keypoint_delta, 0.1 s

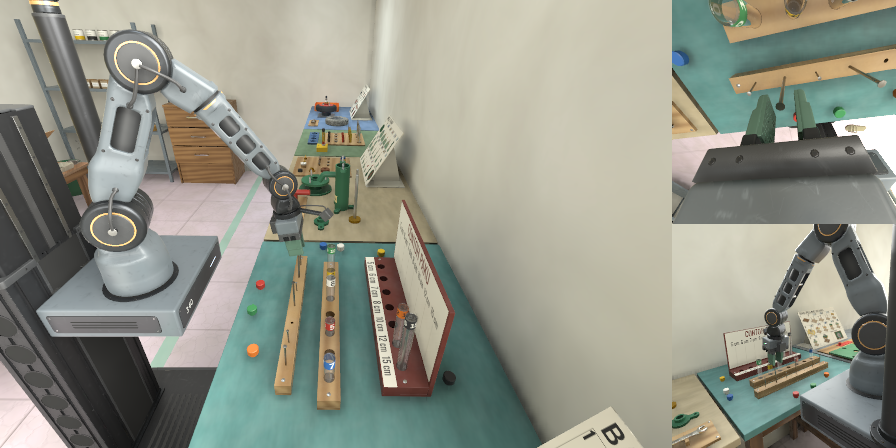R -94 475 700, 17 99 0, 1 0 -100, 26. Base. Camera 1388, 1 50 87, 100 -2 0

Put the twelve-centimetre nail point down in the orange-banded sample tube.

R500500500500500481500500519 B500500500
